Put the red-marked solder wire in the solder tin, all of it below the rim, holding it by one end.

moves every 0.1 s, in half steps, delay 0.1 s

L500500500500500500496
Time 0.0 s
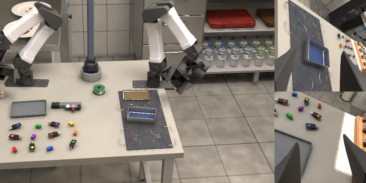C533 R374762657529542414420462454075 L547761657449532420426436521075

L498492498496504489500
L494478497489510471493
L484464489480520445500
L468460478472528423493
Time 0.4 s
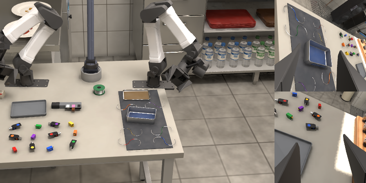C533 R374762657529542414420462454075 L546758656450535421418450529064

L454466465466536410500
L445476455463542405493
L438488452465546406500
L436496449467548406493
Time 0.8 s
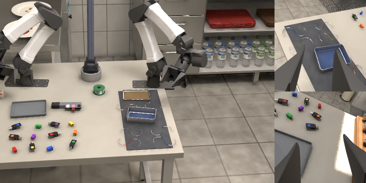C533 R374762657529542414420462454075 L535753648455549426422518560043

L434504451466550408500
L434510449466554408493
L436516449468558409500
L436520449472560411493
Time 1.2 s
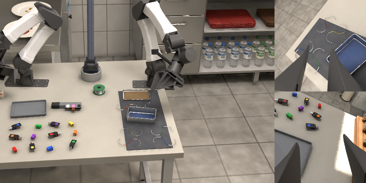C533 R374762657529542414420462454075 L522756639460560431472564571029

L436524449474562412500
L436526449475564414493
L439530448477568416500
L441532448479572419495
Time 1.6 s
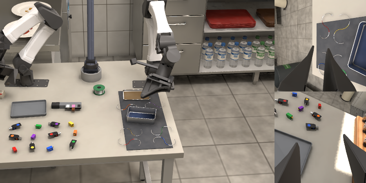C533 R374762657529542414420462454075 L510761630467570437539571558017

L443538448481574419500
L444546453482576421500
L447556455486578424500
L453562457488582424500
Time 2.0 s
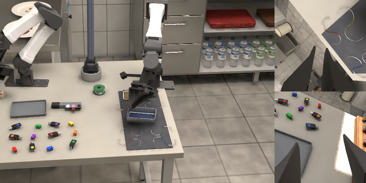C533 R374762657529542414420462454075 L500770621474578443589543518017

L463564460491580429500
L472562466493574438500
L478554476497560451500
L487542483499546463500
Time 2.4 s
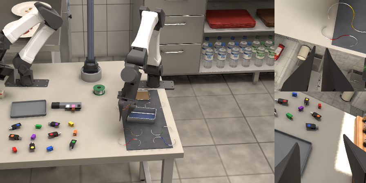C533 R374762657529542414420462454075 L495779615480584449597510478017

L494526491500530478500
hold
L500506498
hold
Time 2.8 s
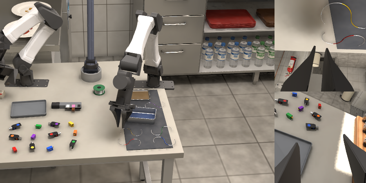C533 R374762657529542414420462454075 L494782614481585451594501465017

hold
L500508492500502498500
L498518479501504496500
L496528469501504494500
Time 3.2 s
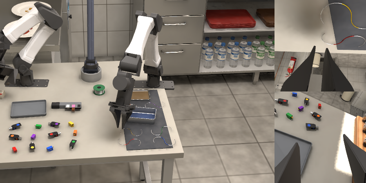C533 R374762657529542414420462454075 L494785612482586452593500464017

L494532466499504494500
L496532469499504494500
L497532473499504494500
L498530479
